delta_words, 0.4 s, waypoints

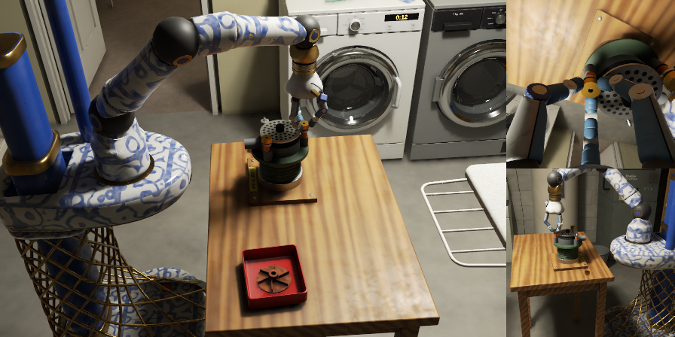R 97 792 1228, 0 100 0, -100 0 10, 21, tips 0 -18 146, 17 9 146, -15 10 146. Base. Camera 1784, -3 61 79, 100 4 0

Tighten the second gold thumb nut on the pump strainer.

R right 0 cw 51 close 16t500514493i483492490m516489491 B500500500
